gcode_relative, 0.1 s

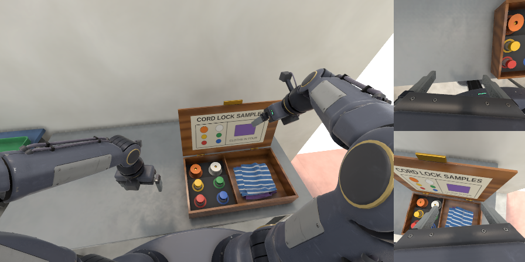R 443 -328 1141, 47 9 -88, 23 -97 2, 100. L 321 146 981, 0 0 -100, -18 -98 0, 110. Base. Head -8 47. Camera 51 -11 1545, 67 -9 -73, -14 -99 0

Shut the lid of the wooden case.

T1 G91 G1 X10.9 Y15.0 Z14.2 A0.5 B-1.4 C-3.3 S100.5
